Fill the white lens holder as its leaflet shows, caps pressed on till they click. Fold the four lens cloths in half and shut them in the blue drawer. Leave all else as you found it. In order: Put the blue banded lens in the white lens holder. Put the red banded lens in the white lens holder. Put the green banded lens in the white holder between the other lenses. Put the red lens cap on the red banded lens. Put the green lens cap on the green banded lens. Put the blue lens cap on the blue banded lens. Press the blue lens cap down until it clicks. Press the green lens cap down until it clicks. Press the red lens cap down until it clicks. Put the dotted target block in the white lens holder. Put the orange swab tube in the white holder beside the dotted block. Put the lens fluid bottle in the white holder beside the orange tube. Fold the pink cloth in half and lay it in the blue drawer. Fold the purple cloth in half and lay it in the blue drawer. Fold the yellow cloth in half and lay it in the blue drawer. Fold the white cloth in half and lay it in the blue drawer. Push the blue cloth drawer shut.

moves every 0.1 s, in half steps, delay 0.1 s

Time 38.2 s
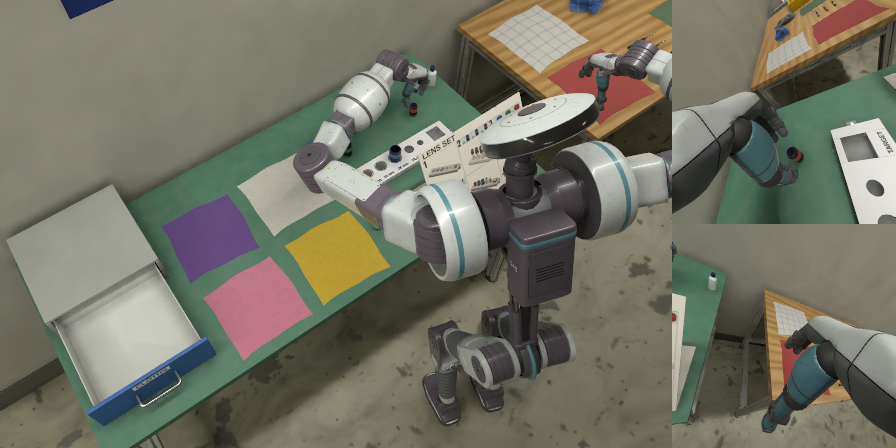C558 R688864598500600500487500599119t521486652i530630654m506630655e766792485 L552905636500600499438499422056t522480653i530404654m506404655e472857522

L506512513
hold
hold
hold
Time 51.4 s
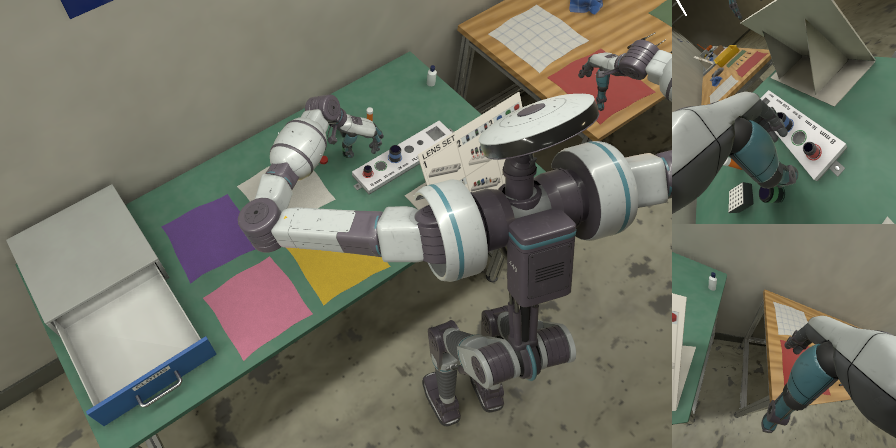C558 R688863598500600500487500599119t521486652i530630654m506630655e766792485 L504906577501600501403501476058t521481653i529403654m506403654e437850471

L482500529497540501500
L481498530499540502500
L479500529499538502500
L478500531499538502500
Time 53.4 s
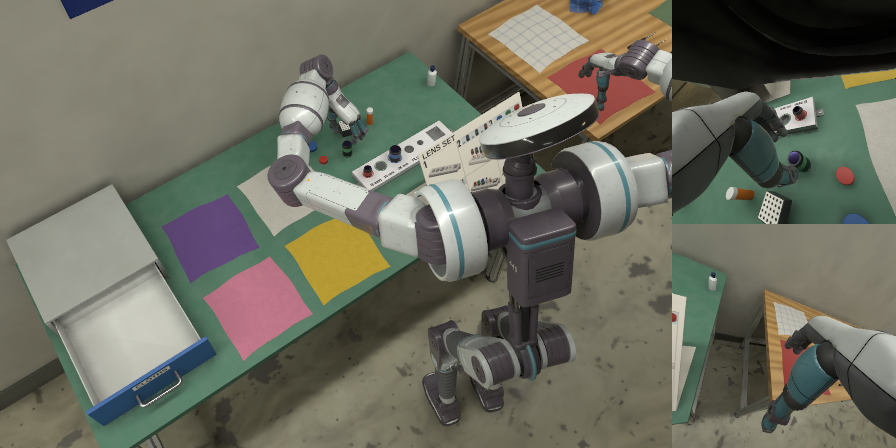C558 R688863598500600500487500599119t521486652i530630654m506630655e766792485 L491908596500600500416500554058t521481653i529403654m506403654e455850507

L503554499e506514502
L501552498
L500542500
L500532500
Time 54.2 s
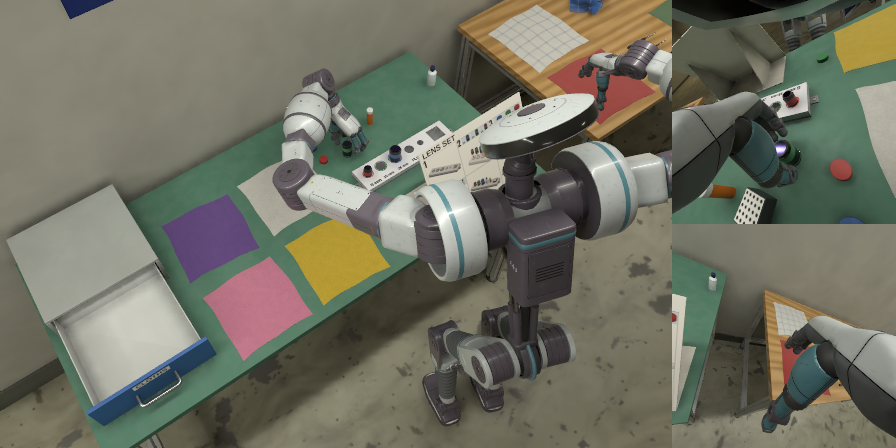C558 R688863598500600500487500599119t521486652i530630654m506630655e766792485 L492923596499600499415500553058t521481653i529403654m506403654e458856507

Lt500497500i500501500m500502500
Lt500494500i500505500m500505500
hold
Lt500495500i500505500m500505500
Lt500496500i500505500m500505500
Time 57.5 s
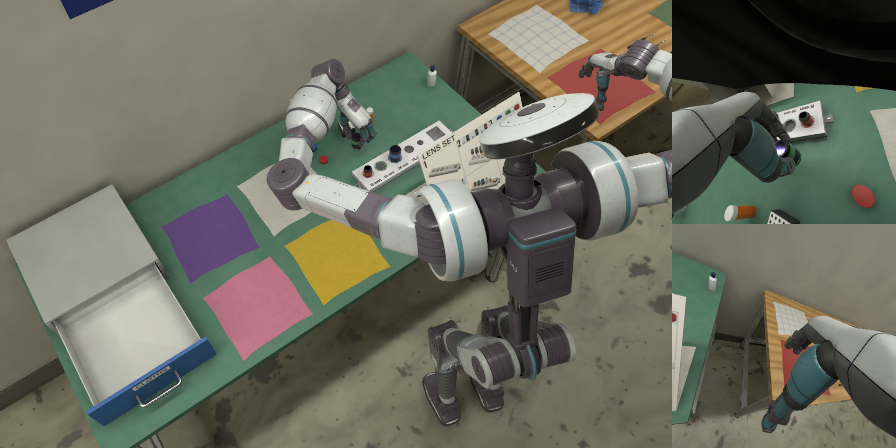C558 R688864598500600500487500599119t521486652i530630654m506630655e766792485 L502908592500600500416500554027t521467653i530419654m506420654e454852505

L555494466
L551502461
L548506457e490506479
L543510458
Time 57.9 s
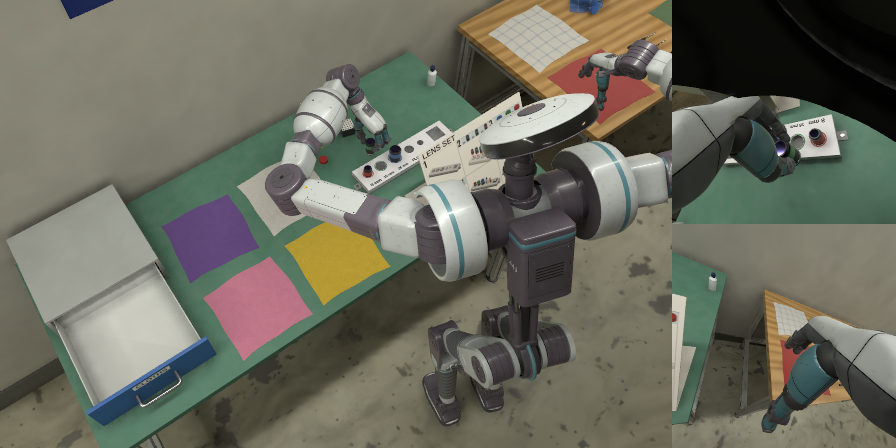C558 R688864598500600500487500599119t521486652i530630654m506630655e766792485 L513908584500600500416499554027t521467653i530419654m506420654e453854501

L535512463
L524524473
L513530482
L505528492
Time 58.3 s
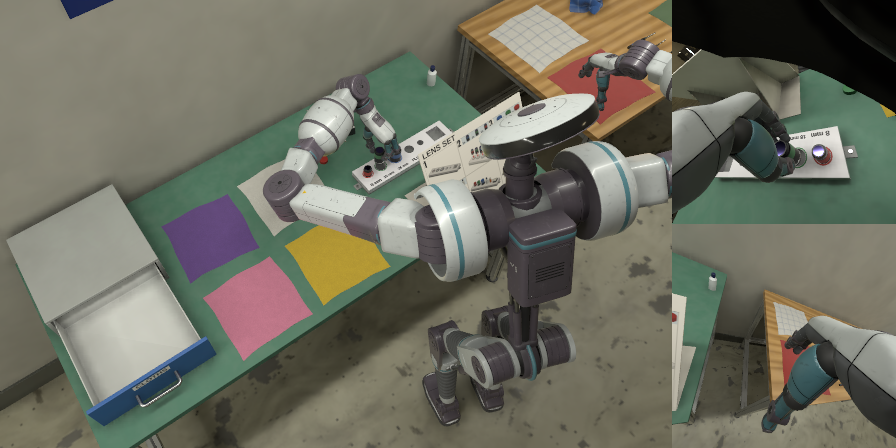C558 R688864598500600500487500599119t521486652i530630654m506630655e766792485 L520911577500600500416500554027t521467653i530419654m506420654e451856498

L504520498
hold
L501502498
hold
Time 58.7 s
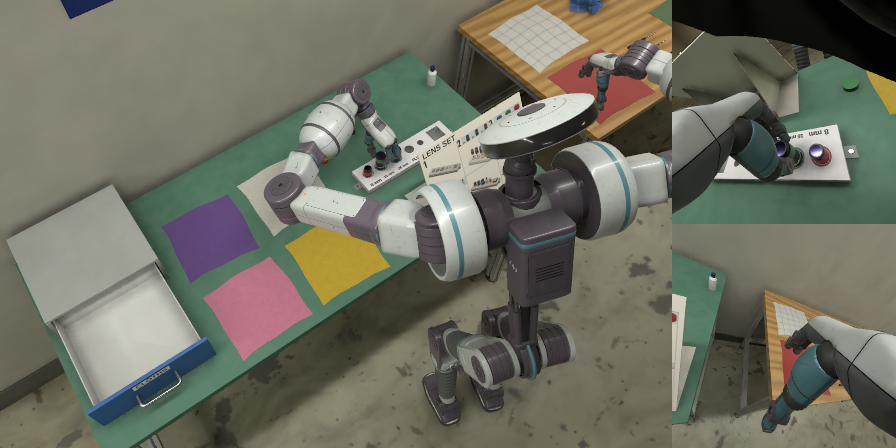C558 R688864598500600500487500599119t521486652i530630654m506630655e766792485 L520915577500600500416500554027t521467653i530419654m506420654e452858497

hold
L500500500
L500502500
L500504500
L500506500
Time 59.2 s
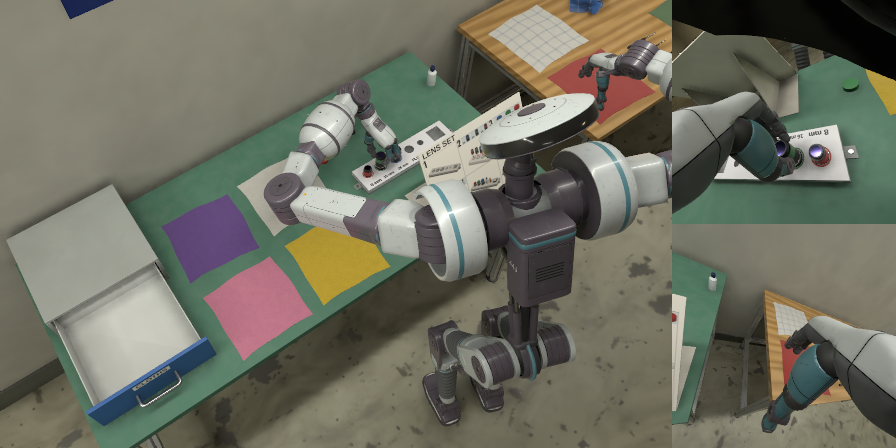C558 R688864598500600500487500599119t521486652i530630654m506630655e766792485 L520915576500600500416500554027t521467653i530419654m506420654e452858497

L500506500500498500500
L500504500
L500504500
L500504500
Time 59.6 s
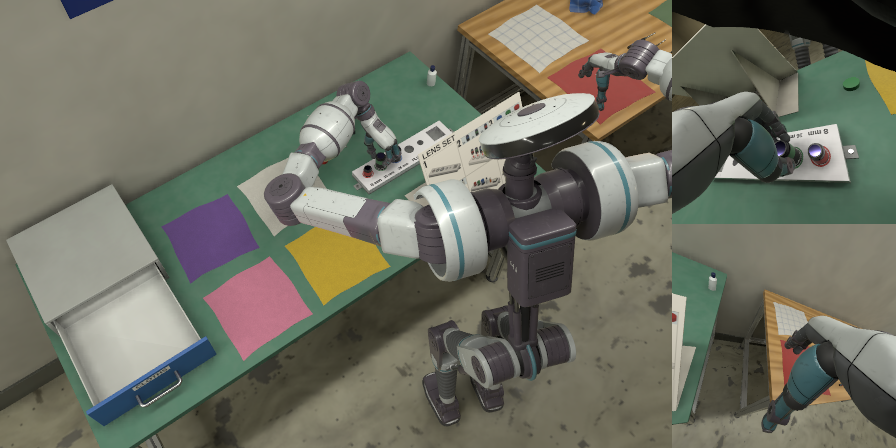C558 R688864598500600500487500599119t521486652i530630654m506630655e766792485 L520916576500600500415500553027t521467653i530419654m506420654e452859496

L502506501t503481495
L500506500
L500506500
L500504500
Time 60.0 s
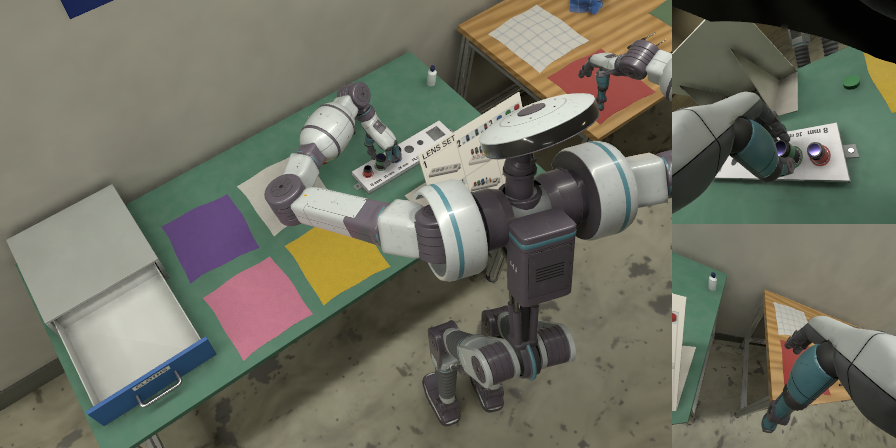C558 R688864598500600500487500599119t521486652i530630654m506630655e766792485 L520918576500600500415500553027t522467653i530419655m506420654e452859496

L500504500
L500506500
L500506500
L500506500
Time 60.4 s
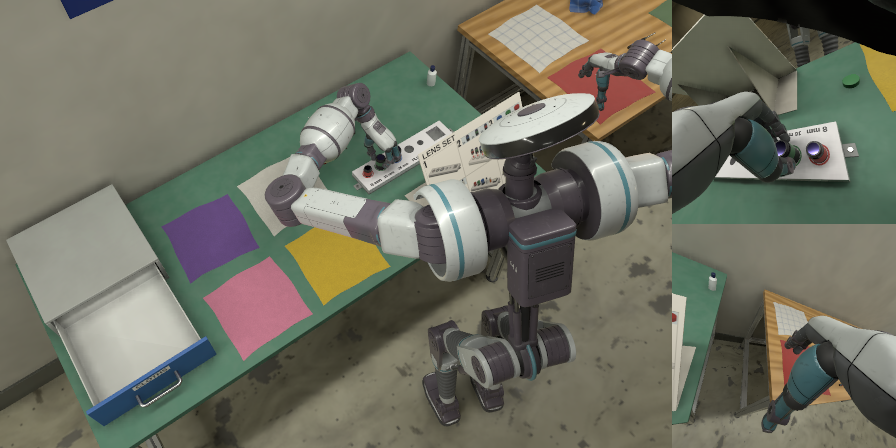C558 R688864598500600500487500599119t521486652i530630654m506630655e766792485 L520919576500600500415500553027t522467653i530419655m506420654e452860496

L500504500
L500504500
L500504500
L500506500
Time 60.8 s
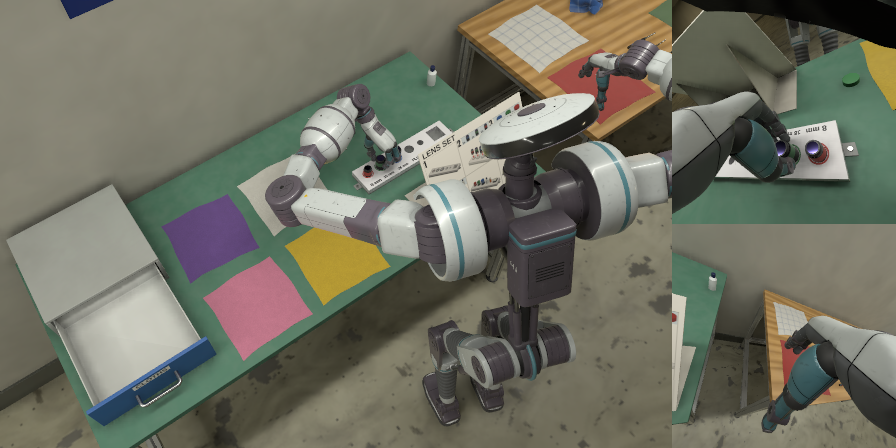C558 R688864598500600500487500599119t521486652i530630654m506630655e766792485 L520920576500600500415500553027t522467653i530419655m506420654e452860496

L500506500
L500506500
L500506500
L500508500e499496502
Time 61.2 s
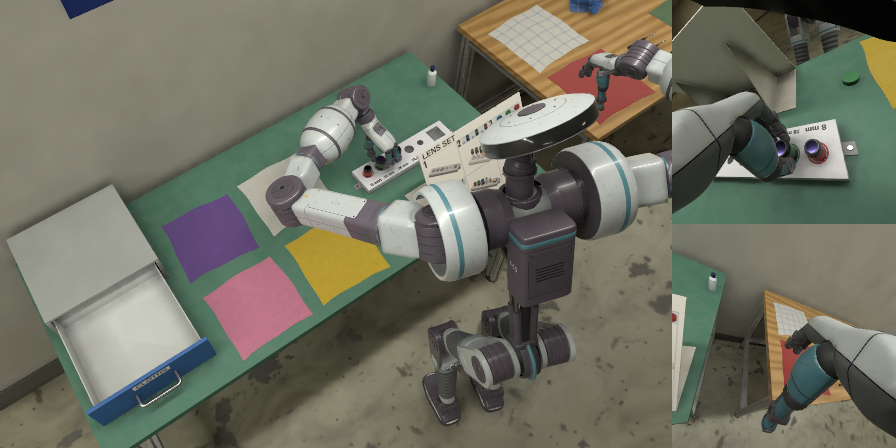C558 R688863598500600500487500599119t521486652i530630654m506630655e766792485 L520921576500600500415500553027t522467653i530419654m506420654e452860496

L500500500
hold
L500500500
hold
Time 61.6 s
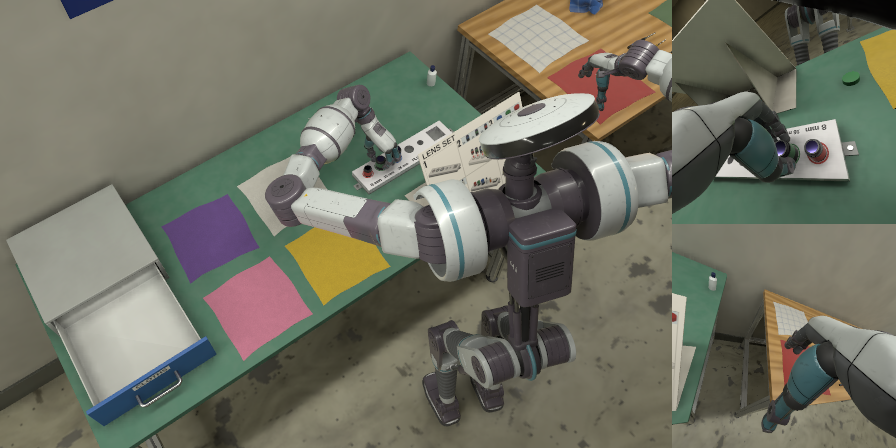C558 R688864598500600500487500599119t521486652i530630654m506630655e766792485 L520921576500600500415500553027t522467653i530419654m506420654e452860496

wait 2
Lt501490498i500507498m500503499
Lt500499500i500501500m500501500
Lt500501500i500499500m500499500
hold
Lt500500499i500499500m500499500
Lt500501500i500499500m500499500
Lt500504500i500495500m500495500
Lt500508500i500490500m500489500
Lt500508500m500489500
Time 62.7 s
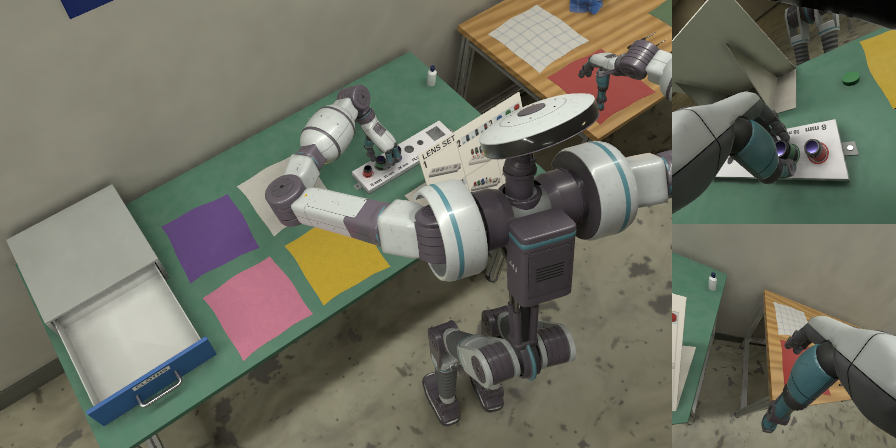C558 R688864598500600500487500599119t521486652i530630654m506630655e766792485 L520921576500600500415500553036t522471653i530414655m506416654e452860496

Lt500505500m500493500
hold
hold
L500496500
L500488500
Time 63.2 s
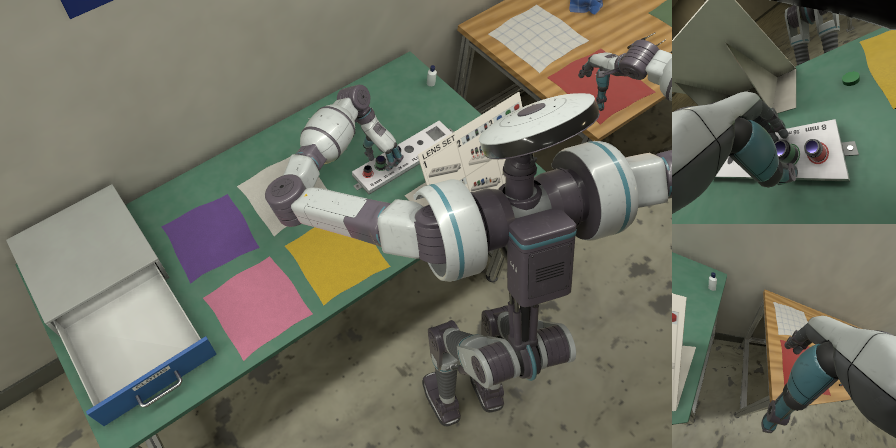C558 R688864598500600500487500599119t521486652i530630654m506630655e766792485 L520921576500600500415500553051t522478653i530407655m506407654e452860496

L500474500
L500458500
L492448502
L474446507500498500500
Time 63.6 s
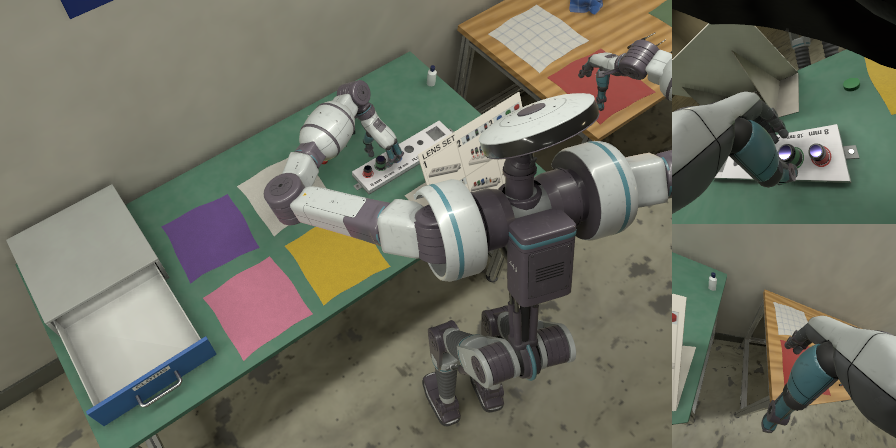C558 R688864598500600500487500599119t521486652i530630654m506630655e766792485 L520914576500600500415500553051t522478653i530407655m506407654e452858497

L455458512500496500500
L436476519500494500500
L426492520498492499500
L423502520498492499500
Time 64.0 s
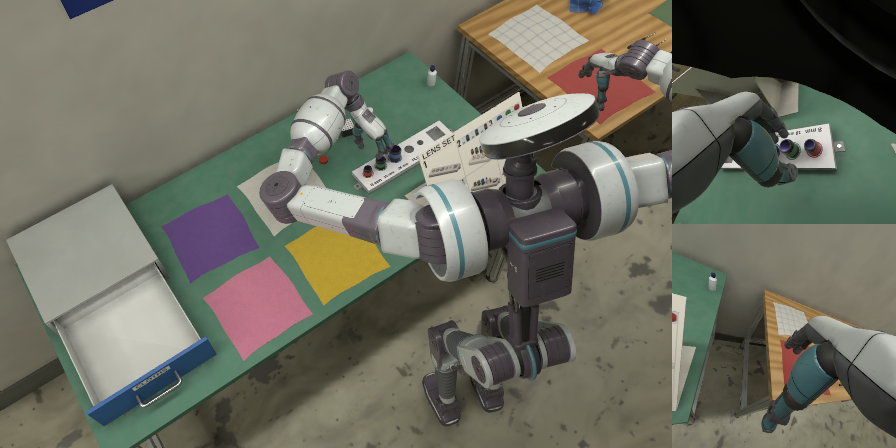C558 R688864598500600500487500599119t521486652i530630654m506630655e766792485 L510907579500600500414500551051t522478653i530407655m506407654e449854495

L422508519498492499500
L421510521500492500500
L421514521500492500500e495490497
L422518519500492500500e497490501
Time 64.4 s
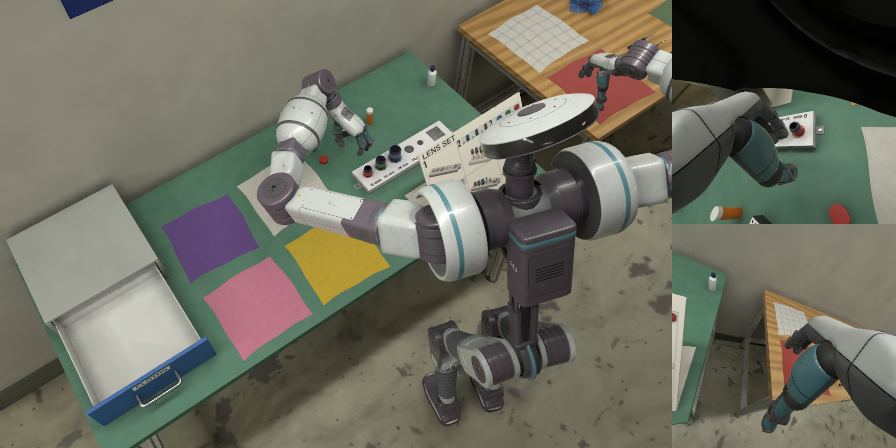C558 R688864598500600500487500599119t521486652i530630654m506630655e766792485 L494908583502600500411502545051t522478653i530407655m506407654e448853493

L425522517498492499500e499496502
L433526517500492500500e502502504
L438532515500492500500e504504505
L444538514
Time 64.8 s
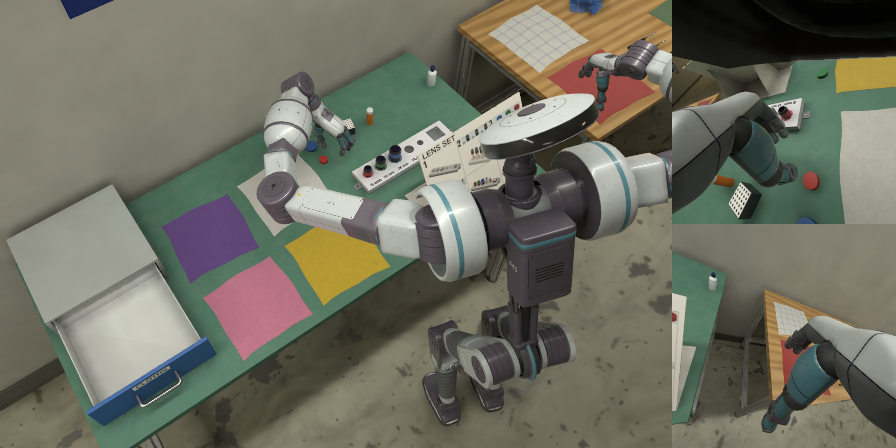C558 R688864598500600500487500599119t521486652i530630654m506630655e766792485 L479913587503600499408504540051t522478653i530407655m506407654e448852494

L456550510
L475554506
L489550502
L497536501
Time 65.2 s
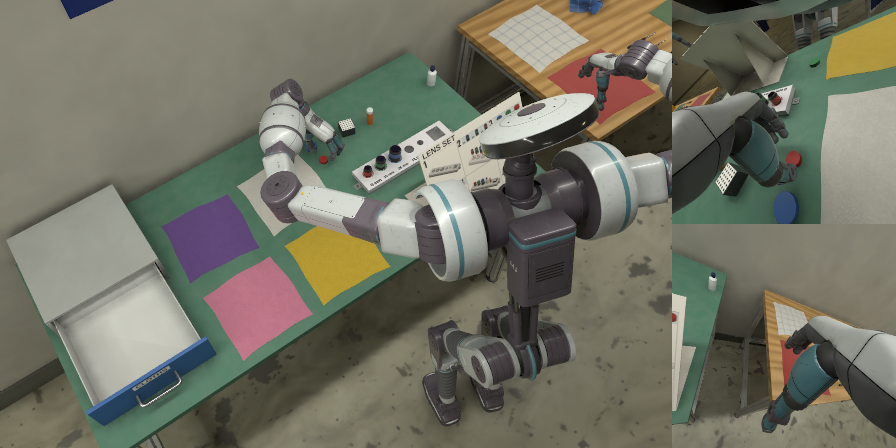C558 R688864598500600500487500599119t521486652i530630654m506630655e766792485 L471923589504600499408504539051t522478653i530407655m506407654e450855496

L500520500
hold
hold
hold
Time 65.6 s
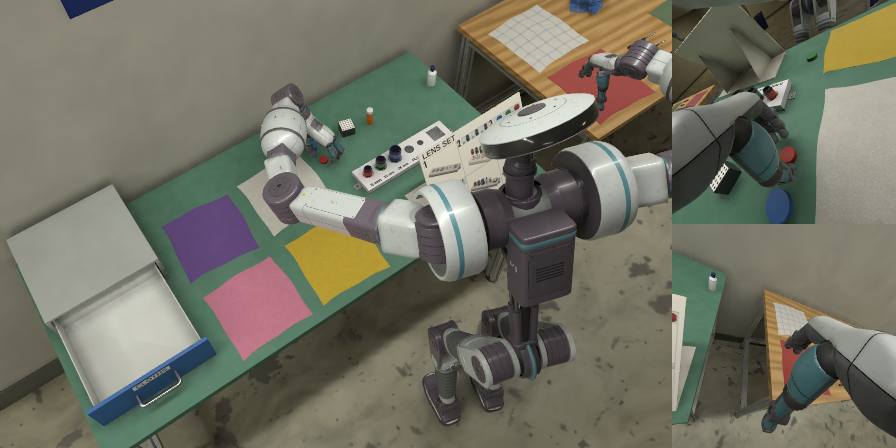C558 R688863598500600500487500599119t521486652i530630654m506630655e766792485 L470927589503600499408503539051t522478653i530407655m506407654e451857496

hold
L496502500
L494502498500498500500
L496504500
L497504501
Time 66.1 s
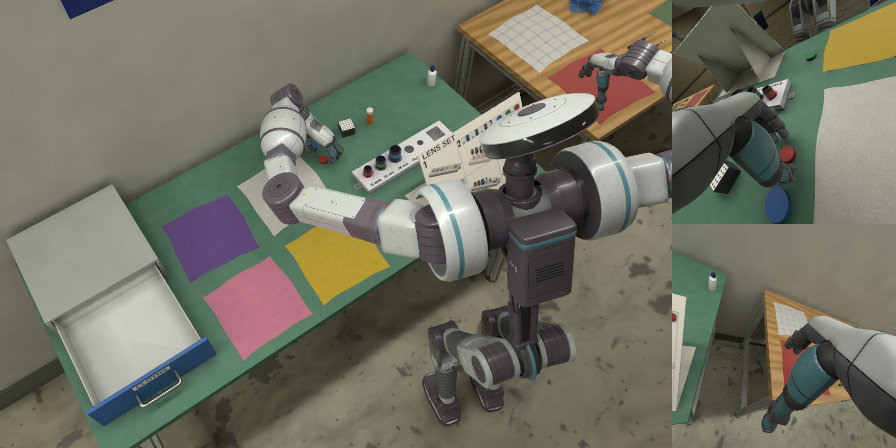C558 R688864598500600500487500599119t521486652i530630654m506630655e766792485 L470927589503600499408503538051t522478653i530407655m506407654e451857496

L497504501
L498504499
L500504500
L500504500
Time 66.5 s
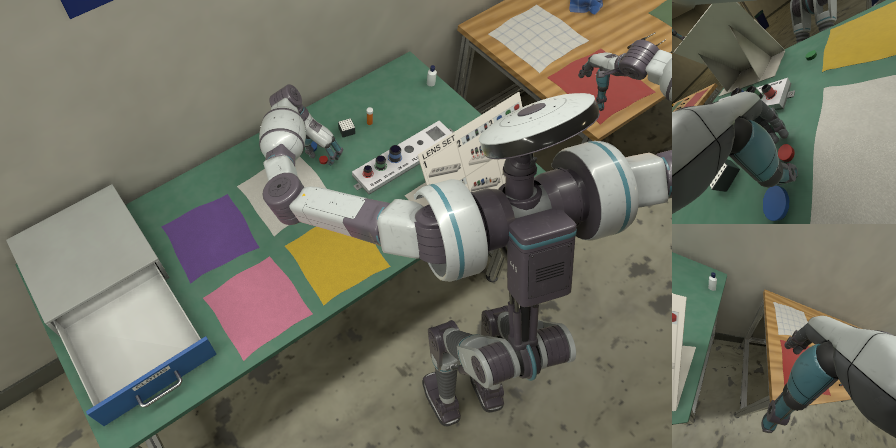C558 R688864598500600500487500599119t521486652i530630654m506630655e766792485 L469928589503600499408503538051t522478653i530407655m506407654e451857496

L500504500
L500506500
L500506500
L500506500
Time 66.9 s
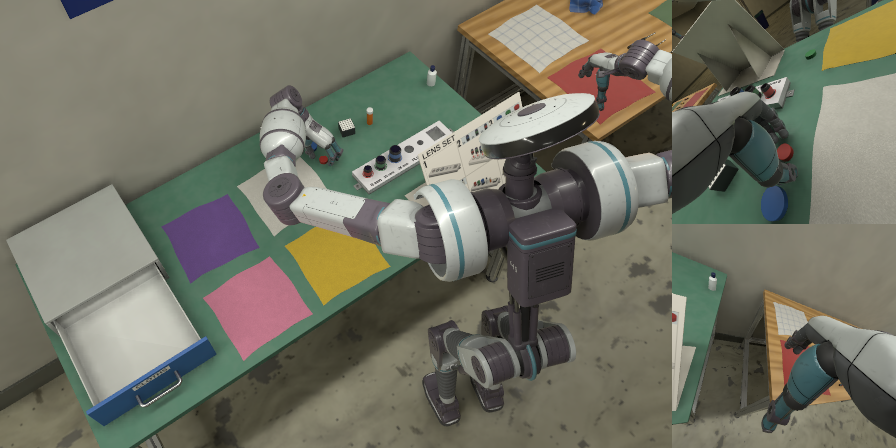C558 R688864598500600500487500599119t521486652i530630654m506630655e766792485 L469929588503600499408503538051t522478653i530407655m506407654e451858496

L500506500
L500506500
L500500500
Lt499500500
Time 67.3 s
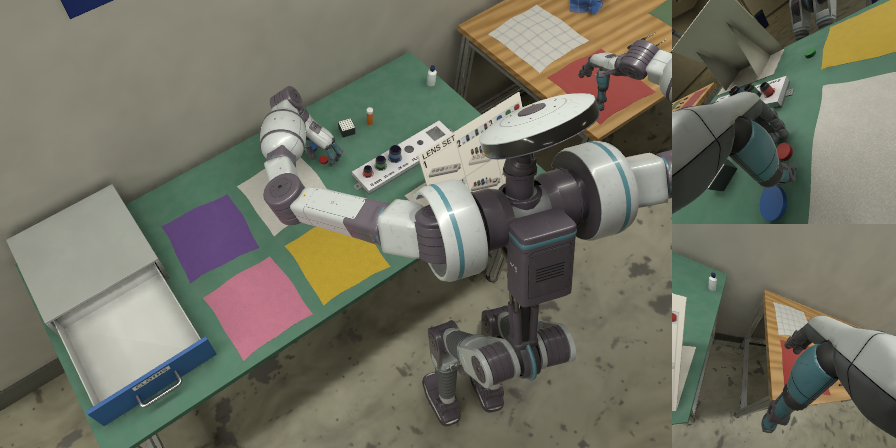C558 R688863598500600500487500599119t521486652i530630654m506630655e766792485 L469930589503600499408503538051t522478653i530407655m506407654e451858496

Lt499499500
hold
hold
hold
L503502499499500502500
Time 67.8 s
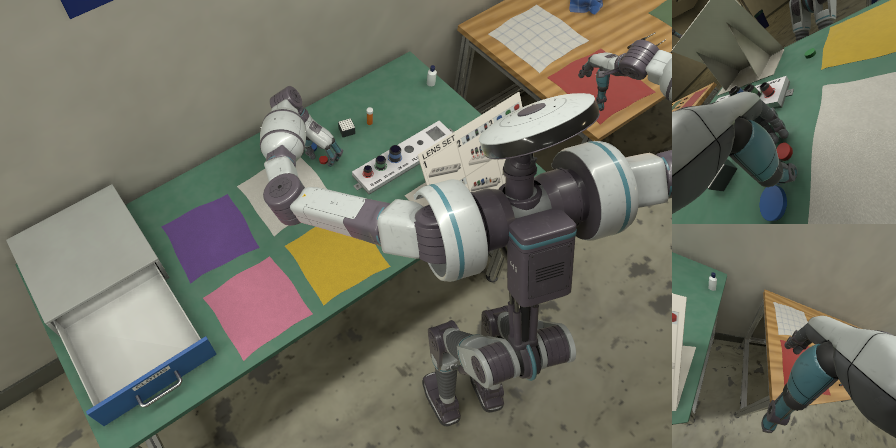C558 R688864598500600500487500599119t521486652i530630654m506630655e766792485 L469930588503600499408503538050t521477653i530407655m506407654e451858496

L504502500501500503500
L506502502502500504500
L504502500502500504500
L503502499
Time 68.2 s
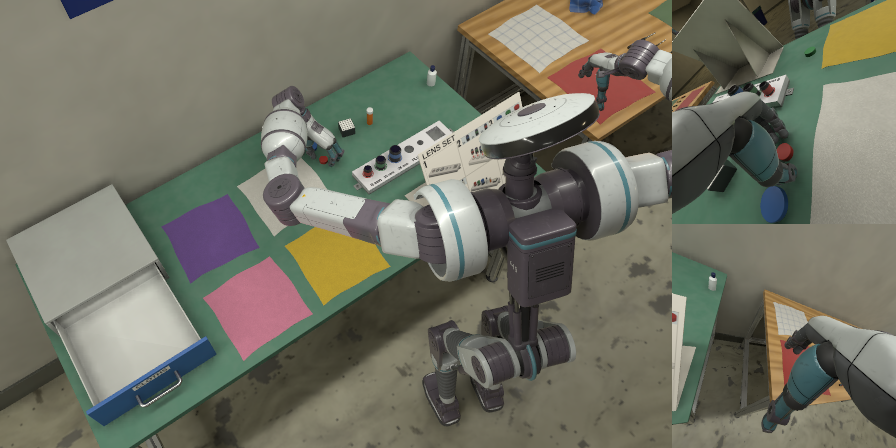C558 R688864598500600500487500599119t521486652i530630654m506630655e766792485 L470930589500600500407501538050t521477653i530407655m506407654e451858496

hold
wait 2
Lt500497500i500503500m500503500
Lt500495500i500505500m500505500
hold
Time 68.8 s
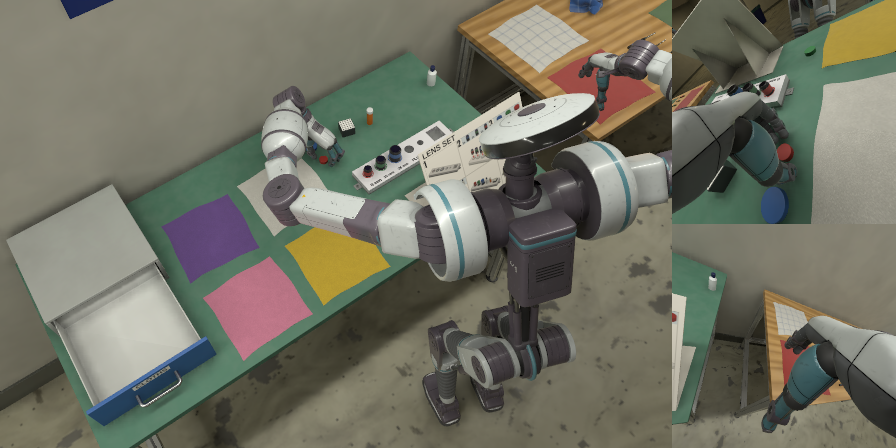C558 R688864598500600500487500599119t521486652i530630654m506630655e766792485 L470930588500600500407500538048t521476653i530408655m506408654e451858496

Lt500496500i500506500m500505500
Lt500496500i500506500m500505500
Lm500505500
Lt500496500i500507499m500505500
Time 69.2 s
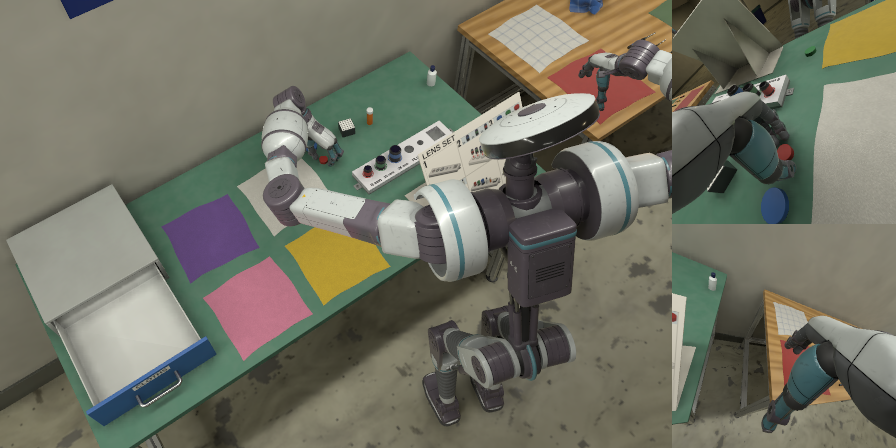C558 R688864598500600500487500599119t521486652i530630654m506630655e766792485 L470930588500600500407500538037t521471653i530413655m506414654e451858496

Lt500496500i500507499m500505500
Lt500496500i500506500m500505500
Lt500496500i500504500m500505500
Lt500495500i500504500m500505500
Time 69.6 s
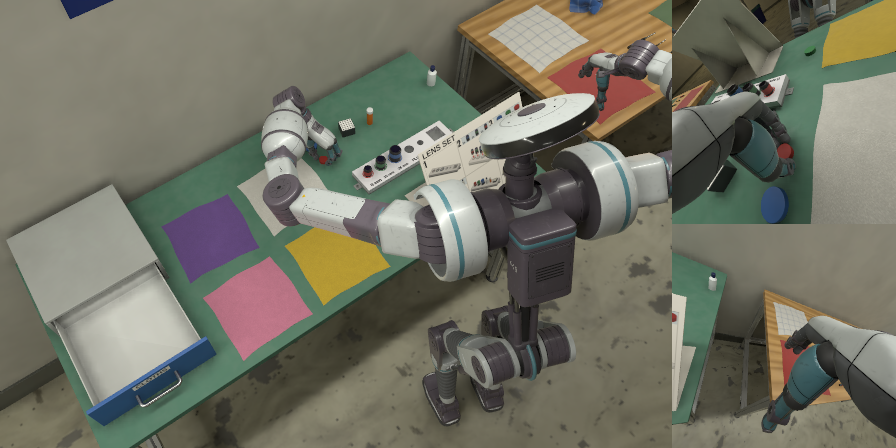C558 R688864598500600500487500599119t521486652i530630654m506630655e766792485 L470930589500600500407500538027t521468653i530420655m506421654e451858496

Lt500498500i500506500m500505500
Lt500500499m500499500
Lt500493498i500502499m500502499
Lt501487497i499504498m500503498
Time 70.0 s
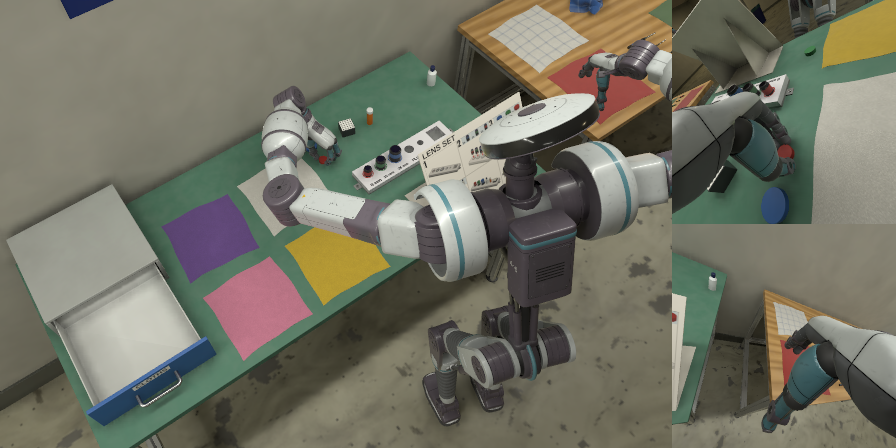C558 R688864598500600500487500599119t521486652i530630654m506630655e766792485 L470930588500600500407500538025t521468653i530423655m506423655e451858496

Lt502483496i499507497m500505498
Li499508497
Lt501486497i500509497m501505498
hold
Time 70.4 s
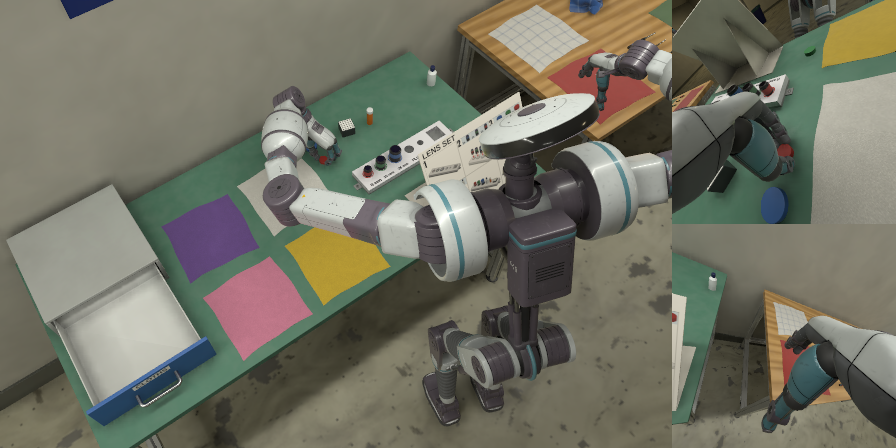C558 R688863598500600500487500599119t521486652i530630654m506630655e766792485 L470930588500600500407500538022t522465653i530422654m505423654e451858496

hold
L500494500
L500484500500502500500
L501470498
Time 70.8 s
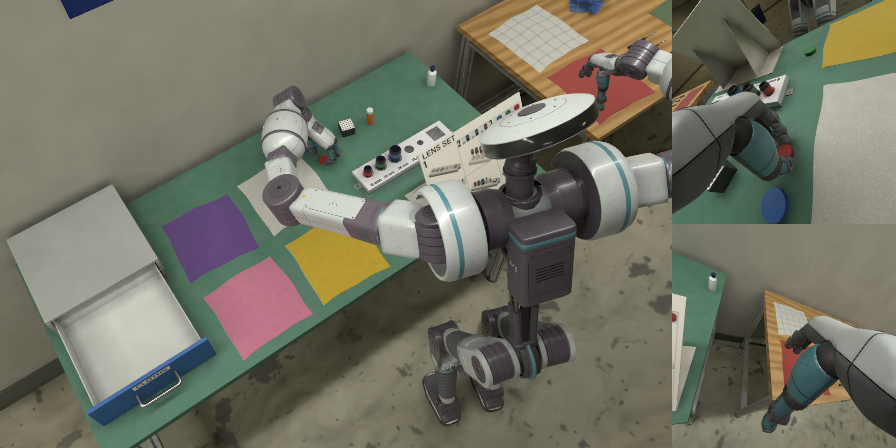C558 R688864598500600500487500599119t521486652i530630654m506630655e766792485 L470930588500600500408500538022t522465653i530423654m506423654e451858495

L504458498500502500500
L508452495500504500500
L516452494500506500500
L525456490498506499500
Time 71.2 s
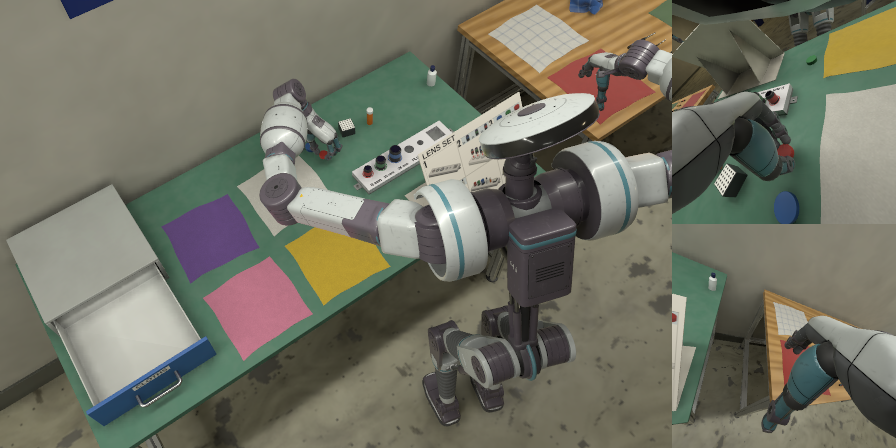C558 R688863598500600500487500599119t521486652i530630654m506630655e766792485 L471921588500600500409500540022t522465653i530423654m506423654e449855494

L536458485498506499500
L549462479500506500500e487486487
L557466474500506500500
L560472472498506499500
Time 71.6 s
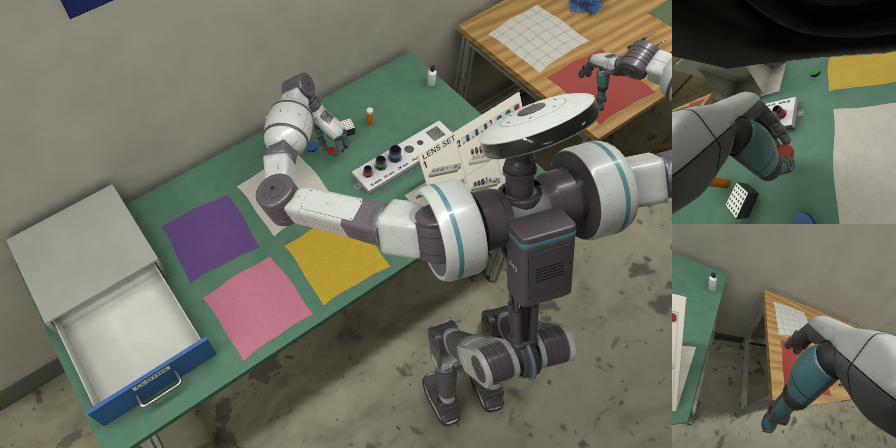C558 R688864598500600500486500599119t521486652i530630654m506630655e766792485 L480912584499600501410499544022t522465653i530423654m506423654e447853492

L560480472498506499500
L558490473498506499500
L558496473499506497500
L558500468499506497500
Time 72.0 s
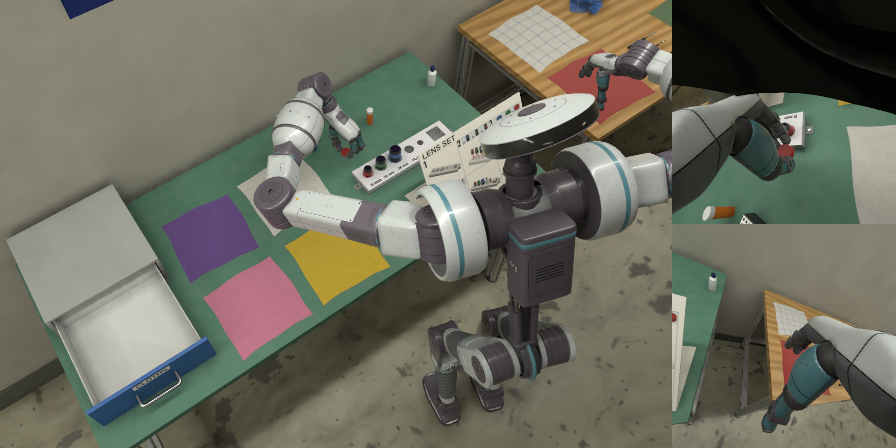C558 R688864598500600500487500599119t521486652i530630654m506630655e766792485 L492908579499600500412499548022t522465653i530423654m506423654e446853490

L559502464498506499500e498504489
L556502464498508499500e498502492
L550504470
L538514477501504498500
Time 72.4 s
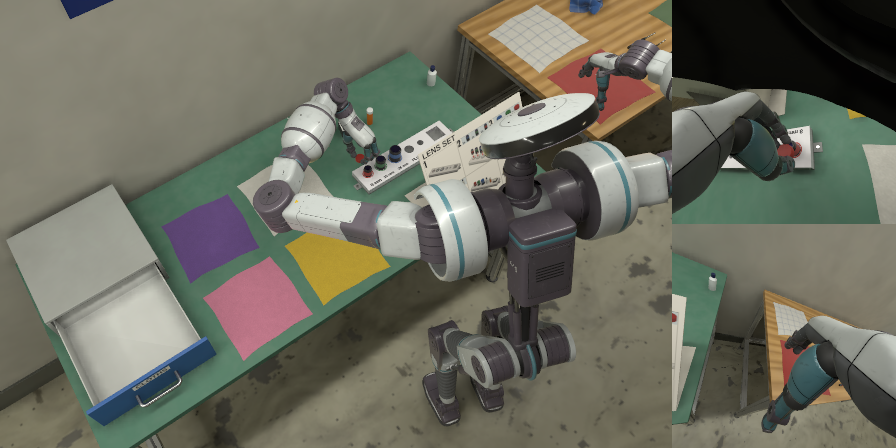C558 R688863598500600500487500599119t521486652i530630654m506630655e766792485 L504909571499600500415500553022t522465653i530423654m506423654e445854488

L526520486
L514522492498502499500
L507520497
L503512499
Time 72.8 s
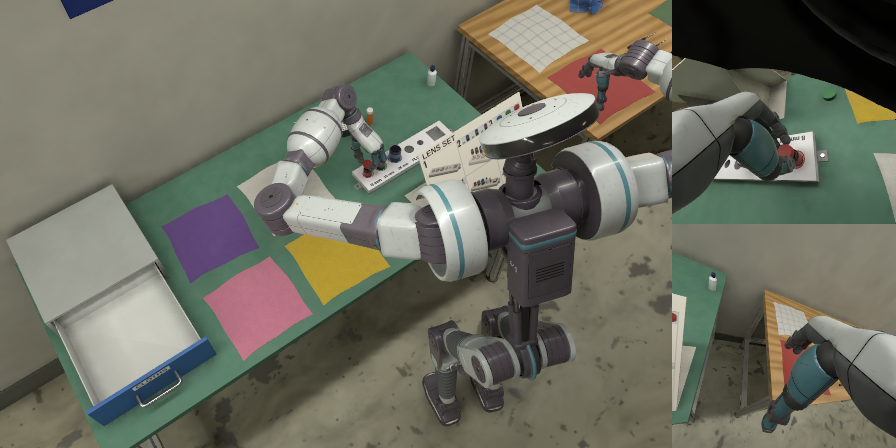C558 R688863598500600500487500599119t521486652i530630654m506630655e766792485 L509913569500600500416500554022t522465653i530423654m506423654e446856487

L501504498
hold
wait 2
L502502501
L502504501
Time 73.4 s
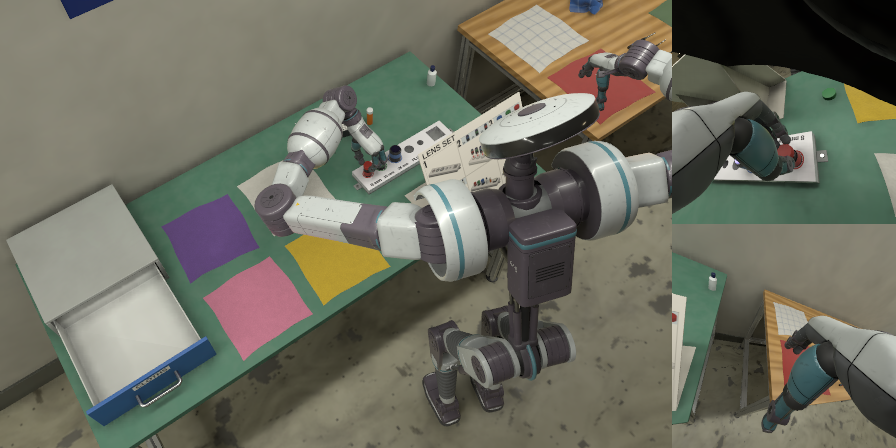C558 R688863598500600500487500599119t521486652i530630654m506630655e766792485 L509913568500600500416500554022t522465653i530423654m506423654e446857487

L502504501
L503504499
L503504499503500499500
L501506498
